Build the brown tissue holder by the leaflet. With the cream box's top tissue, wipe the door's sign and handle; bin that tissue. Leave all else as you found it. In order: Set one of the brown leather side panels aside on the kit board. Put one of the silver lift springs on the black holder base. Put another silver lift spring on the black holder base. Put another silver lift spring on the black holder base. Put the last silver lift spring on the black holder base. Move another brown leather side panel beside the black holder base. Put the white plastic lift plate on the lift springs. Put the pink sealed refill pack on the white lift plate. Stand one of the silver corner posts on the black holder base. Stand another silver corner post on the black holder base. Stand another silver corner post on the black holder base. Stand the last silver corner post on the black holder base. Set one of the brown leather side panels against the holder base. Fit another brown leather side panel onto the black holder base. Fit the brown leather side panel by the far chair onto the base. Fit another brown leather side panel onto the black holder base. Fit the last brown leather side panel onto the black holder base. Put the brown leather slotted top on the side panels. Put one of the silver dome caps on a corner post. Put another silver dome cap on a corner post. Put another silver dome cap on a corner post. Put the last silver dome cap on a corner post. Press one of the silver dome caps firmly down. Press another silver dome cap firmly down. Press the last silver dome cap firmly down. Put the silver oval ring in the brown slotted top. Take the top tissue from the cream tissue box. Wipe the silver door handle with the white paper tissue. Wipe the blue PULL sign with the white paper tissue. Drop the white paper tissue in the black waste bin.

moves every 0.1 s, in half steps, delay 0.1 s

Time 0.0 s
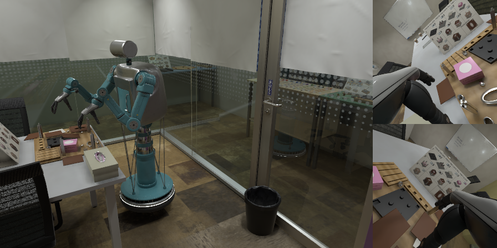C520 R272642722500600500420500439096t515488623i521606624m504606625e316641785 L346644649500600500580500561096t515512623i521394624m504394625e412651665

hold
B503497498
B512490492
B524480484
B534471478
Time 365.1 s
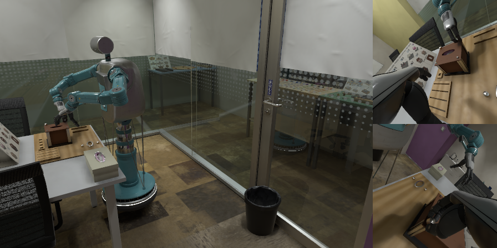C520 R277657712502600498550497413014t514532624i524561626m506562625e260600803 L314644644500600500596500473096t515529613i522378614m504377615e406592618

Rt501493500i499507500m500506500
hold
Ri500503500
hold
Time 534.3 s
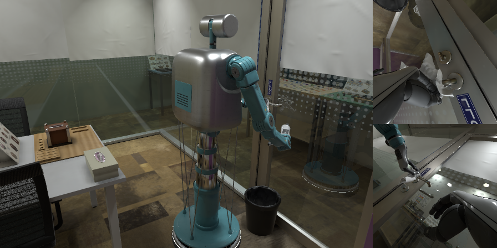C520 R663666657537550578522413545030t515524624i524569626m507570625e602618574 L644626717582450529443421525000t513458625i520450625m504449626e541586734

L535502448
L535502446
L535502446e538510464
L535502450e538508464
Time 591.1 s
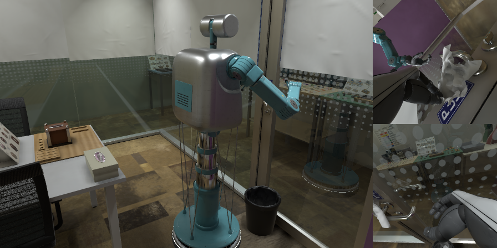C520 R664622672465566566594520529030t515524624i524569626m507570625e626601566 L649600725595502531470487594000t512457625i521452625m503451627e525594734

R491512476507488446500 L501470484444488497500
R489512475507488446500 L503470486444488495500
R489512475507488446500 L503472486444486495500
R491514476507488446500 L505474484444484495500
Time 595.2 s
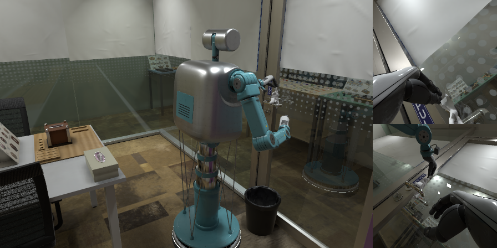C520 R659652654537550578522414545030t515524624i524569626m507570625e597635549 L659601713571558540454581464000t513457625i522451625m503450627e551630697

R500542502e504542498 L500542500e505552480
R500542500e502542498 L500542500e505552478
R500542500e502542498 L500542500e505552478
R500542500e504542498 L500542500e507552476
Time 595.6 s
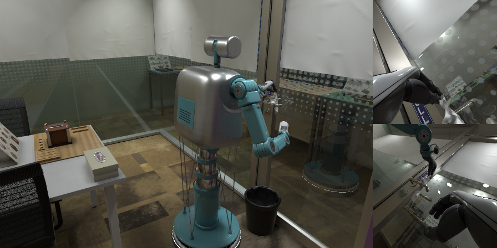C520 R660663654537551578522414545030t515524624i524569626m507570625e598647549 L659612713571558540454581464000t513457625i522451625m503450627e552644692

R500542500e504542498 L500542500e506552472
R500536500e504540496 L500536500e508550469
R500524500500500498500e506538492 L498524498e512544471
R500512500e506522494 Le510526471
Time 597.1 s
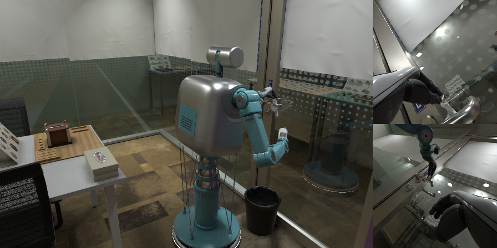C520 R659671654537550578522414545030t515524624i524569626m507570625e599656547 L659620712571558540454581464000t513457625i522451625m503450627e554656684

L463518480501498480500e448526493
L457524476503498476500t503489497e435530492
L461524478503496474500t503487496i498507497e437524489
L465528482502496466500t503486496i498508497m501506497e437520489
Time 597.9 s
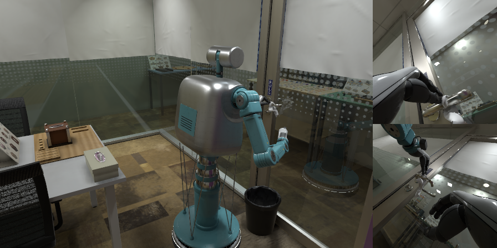C520 R659671654537550578522414545030t515524624i524569626m507570625e599656547 L646630706586522545494594466000t513456625i521451625m504451627e534663689

L509544510505496448500
L523538511505496452500i497510496
L533530512504498458500
L535514512502498470500
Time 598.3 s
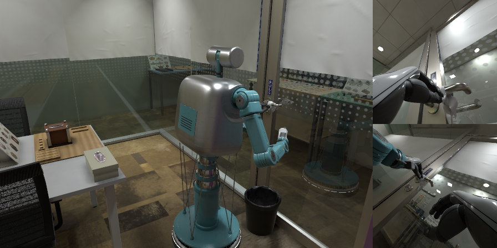C520 R659671654538550578522414545030t515524624i524569626m507570625e599656547 L649638707587489548528591471000t513456625i522451625m504450627e547658694

L531500512501498482500e562468501
L520496507500500492500e538478506
Lt504484494i500509496m500507496
L504496502t504482494i499510496
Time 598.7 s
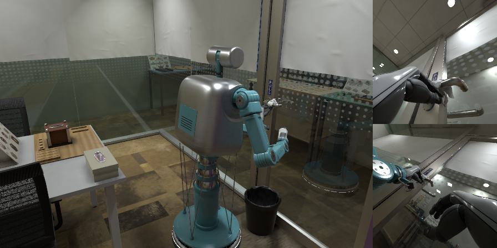C520 R659671654538550578522414545030t515524624i524569626m507570625e599656547 L654639709585477548539588472000t512457625i521451625m504451627e555654694

L502496502i499510496
hold
hold
hold
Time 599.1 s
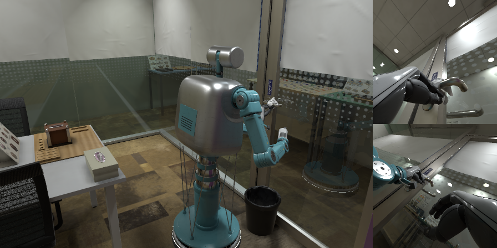C520 R659671654537550578522414545030t515524624i524569626m507570625e599656547 L654638709585477548539587472000t513457626i522452625m503452626e556653694

R513484477 L491498521
R526470455 L480498541
R529464448 L473498552
R526468455 L473498550
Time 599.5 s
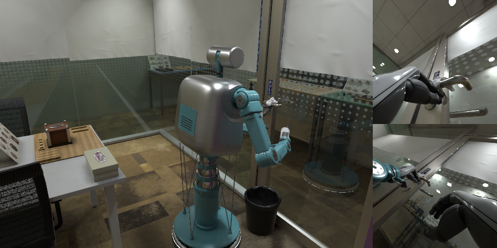C520 R663667648537550578522414546030t515524624i524569626m507570625e602651541 L651638715585477548539587472000t513458626i522452625m503452626e551655699

R515480473 L475496549
R505494490 L478496541
L498498504
L520500463
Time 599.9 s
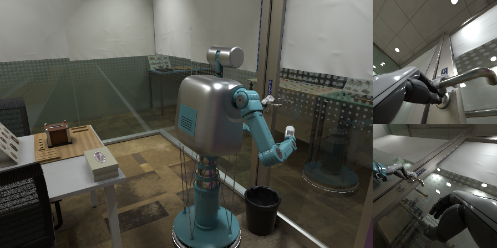C520 R666664644537550578522414546030t515524624i524569626m507570625e603649538 L646638724585477548539587472000t513457625i522452625m503451626e547655704

L533500440
L537498436
L537496438
L537496438e548478465
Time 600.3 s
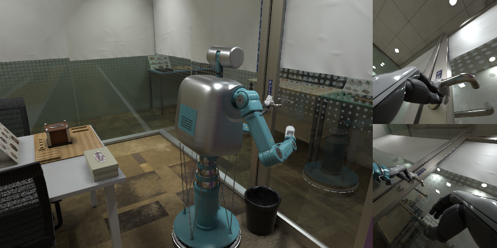C520 R666664644537550578522414545030t515524624i524569626m507570625e603649538 L653638712585477548539587471000t513457626i522452625m503452626e555653695

L537496440e550472471
L531496450e547472479
L507496490e517486515
L482496533e487500553
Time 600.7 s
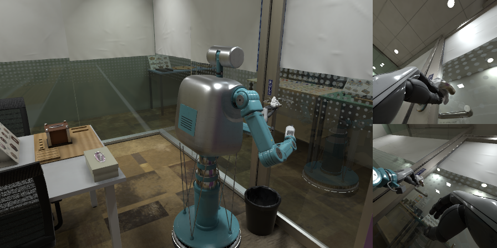C520 R666664644537550578522414545030t515524624i524569626m507570625e603649538 L658638702585477548540587472000t513457626i522452625m503452626e563649691

L469498562e468508568
L466498566
L466496566
L466496566
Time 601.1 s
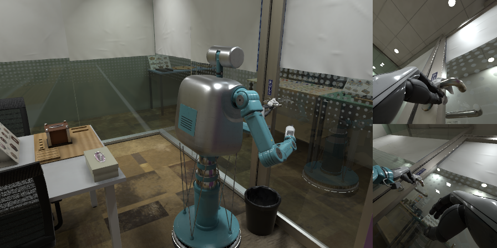C520 R666664644537550578522414545030t515524624i524569626m507570625e603649538 L653638710585477548539587472000t513458626i522452625m503453626e558650702

L465496564
L471496556
L495498514
L518500469
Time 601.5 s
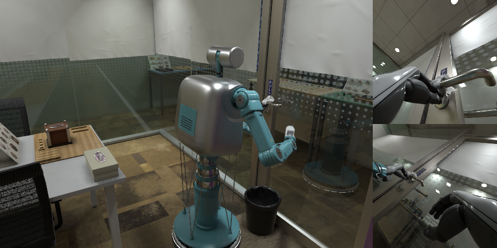C520 R666664644537550578522414545030t515524624i524569626m507570625e603649538 L646638723585477548539588472000t513457625i522452625m503452626e550650711

L533500442
L537496436
L537496438
L535496438
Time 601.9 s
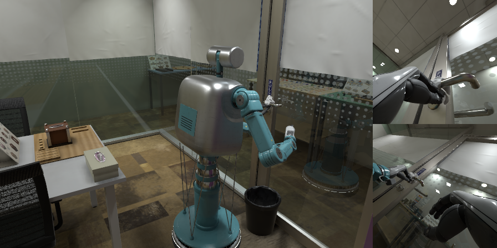C520 R666664644537550578522414545030t515524624i524569626m507570625e603649538 L653638712585477548540587472000t513457626i522452625m503453626e558650701

L535496440e546480455
L531496448e546474467
L507496490e518484507
L484498535e484502545
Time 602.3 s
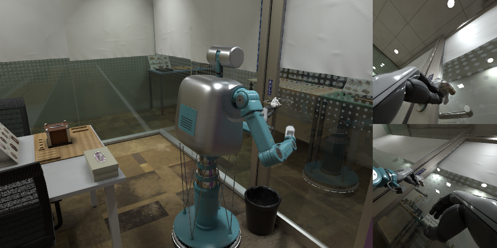C520 R666664643537550578522414545030t515524624i524569626m507570625e603649538 L659638701585477548540587472000t513457626i522452625m503453626e566646695

L469498562e465510562
L466498566e459508564
L466496566
L464496566
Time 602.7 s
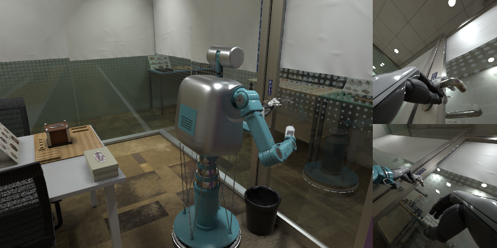C520 R666664643537550578522414545030t515524624i524569626m507570625e603649538 L653638712585477548539587471000t513457626i522452625m503453626e558647707

L466496566
L471496558
L493498514
L518500469
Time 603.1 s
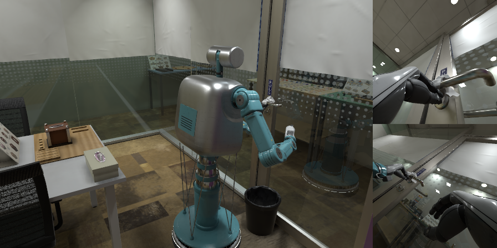C520 R666664644537550578522414545030t515524624i524569626m507570625e603649538 L647638723585477548539587472000t513457626i522452625m503452626e552647715

L533500442
L535496438
L535496438
L537496440
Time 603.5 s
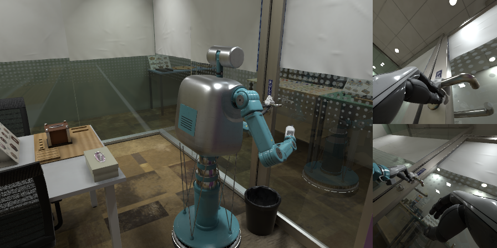C520 R666664644537550578522414545030t515524624i524569626m507570625e603649538 L652638712585477548540587472000t513457626i522452625m503453626e560647704

L537496440e545484447
L531496448e538484456
L507496490e510496495
L482496535e478508539
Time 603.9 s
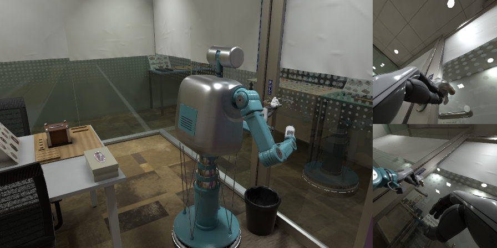C520 R666664644537550578522414545030t515524624i524569626m507570625e603649538 L659638701585477548540587472000t513457626i522452625m503453626e566645696

L467498562e463510562
L466498566e461508564
L466496566e461506562
L466496566e461502556
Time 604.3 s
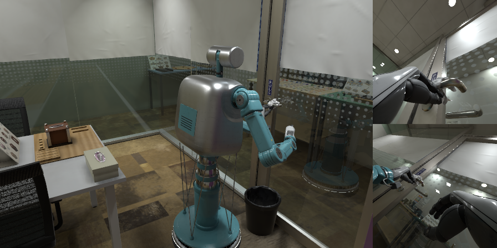C520 R666664644537550578522414545030t515524624i524569626m507570625e603649538 L653638710585477548540587471000t513457626i522452625m503453626e561647705

L466496566e463498552
L467496562e466496546
L480498541e478498529
Le491500511
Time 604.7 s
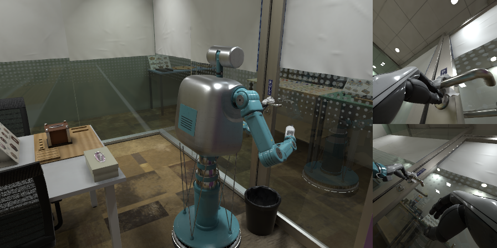C520 R666664644537550578522414545030t515524624i524569626m507570625e603649538 L646638724585477548539587472000t513457626i522452625m503453626e552646717

hold
L498500500
hold
hold
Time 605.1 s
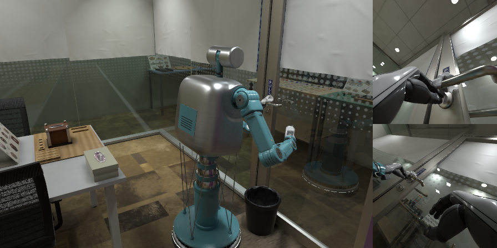C520 R666664643537550578522414545030t515524624i524569626m507570625e603649538 L646638725585477548539588472000t513457625i522452625m503452626e551647717

L498502498
L487506489504498504500
L475508475511498509500
L462502466519500517500
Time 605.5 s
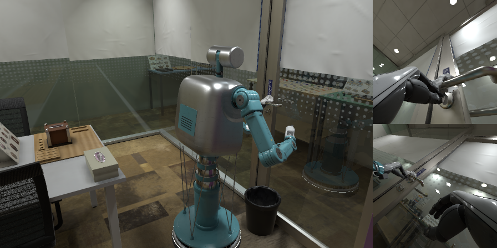C520 R666664643537550578522414545030t515524624i524569626m507570625e603649538 L644639723585478548538589474000t513457625i522452625m503452626e550647717

L456492462527500523500
L462482470537500524500
L475474481545500526500
L487468491549500525500
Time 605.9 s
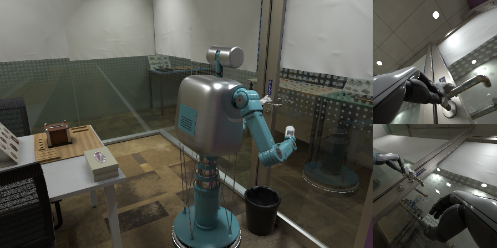C520 R666664643537550578522414545030t515524624i524569626m507570625e603649538 L635636716589483543519598499000t513457625i522453625m503452626e538645728

L494464496551500525500e469450564
L496464498553500525500
L496464498553500525500
L494464496551502525500t504483495i498508497
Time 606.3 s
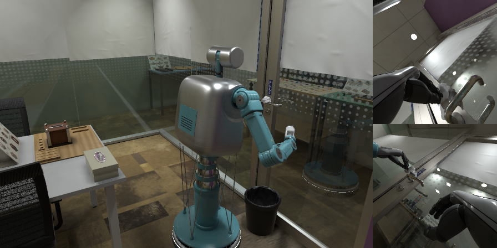C520 R666664643537550578522414545030t515524624i524569626m507570625e603649538 L634628715591484537501593537000t512457625i522453625m503451626e531634740

L494464496551502525500t504482494i498509496
L496464496553500523500
L498464498553500523500
L500466500553502523500t504486496i499506498m501506498
